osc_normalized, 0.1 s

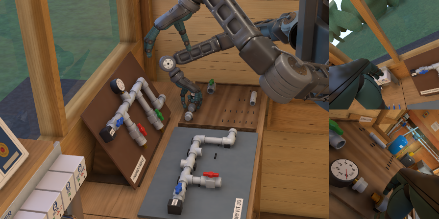R 424 -460 36, 4 13 -99, -95 32 0, 28, tips 15 17 125, 15 76 125, 7 44 74, -10 40 66. L 565 143 553, 0 0 -100, -100 0 0, 96, tips 15 12 123, 21 -106 124, 4 -106 125, -13 -107 122. Base. Camera 686 1536 1107, -6 -88 -47, -99 10 -5

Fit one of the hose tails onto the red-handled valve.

[0.000, 0.000, 0.000, 0.000, 0.000, 0.000, 0.42, 0.000, 0.000, 0.000, 0.000, 0.000, 0.000, 0.000, 0.000, 0.000, 0.000, 0.000, 0.000, 0.000, 0.000, 0.000, 0.000, 0.000, 0.000, -1.00, 0.000, 0.000, 0.000, 0.000, 0.000, 0.000, 0.000, 0.000, 0.000, 0.000, 0.000, 0.000, 0.000, 0.000, 0.000]
